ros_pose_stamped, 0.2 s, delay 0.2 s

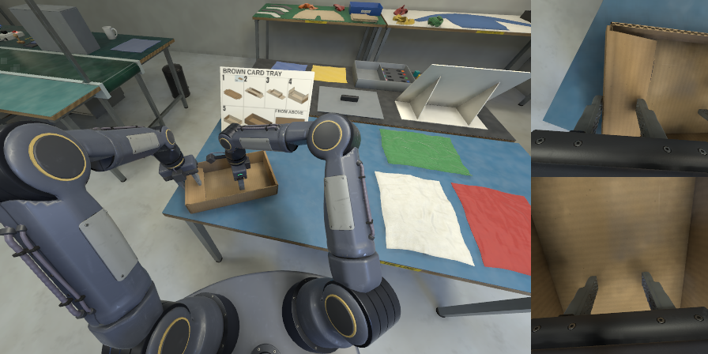R 521 33 15, 0 0 -100, 99 14 0, 60. L 497 211 54, 2 -12 -99, 14 -98 12, 46. Base. Camera 47 -9 625, 62 -8 -78, -13 -99 0
right_pose: {position: {x: 0.5212, y: 0.0329, z: 0.0149}, orientation: {x: 0.658, y: 0.753, z: 0.001, w: 0.001}}
right_gripper: {position: 0.0602}
left_pose: {position: {x: 0.4966, y: 0.2106, z: 0.0544}, orientation: {x: 0.996, y: 0.068, z: 0.006, w: 0.062}}
left_gripper: {position: 0.0457}
base: {forward: 0.0000, left: 0.0000, turn_left: 0.000}

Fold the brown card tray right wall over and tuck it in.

right_pose: {position: {x: 0.5198, y: 0.0324, z: 0.0072}, orientation: {x: 0.658, y: 0.753, z: -0.001, w: 0.001}}
right_gripper: {position: 0.0606}
left_pose: {position: {x: 0.4967, y: 0.2129, z: 0.0405}, orientation: {x: 0.998, y: 0.069, z: -0.001, w: -0.002}}
left_gripper: {position: 0.0417}
